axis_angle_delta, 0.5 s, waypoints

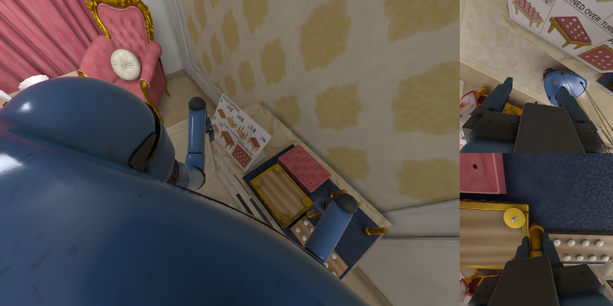R 415 -248 110, 0 -1 -100, -15 -99 0, 28. L 427 448 199, 0 0 -100, 0 -100 0, 94. Base. Camera 85 37 916, 40 28 -87, 57 -82 0

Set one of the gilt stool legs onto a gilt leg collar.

right position: -0.2 7.4 4.4; rotation: 0.00 0.00 1.00 56.8; gripper: 0.0
left position: 0.0 0.0 0.0; rotation: -0.93 -0.37 -0.07 0.1
base: 0.0 0.0 0.0
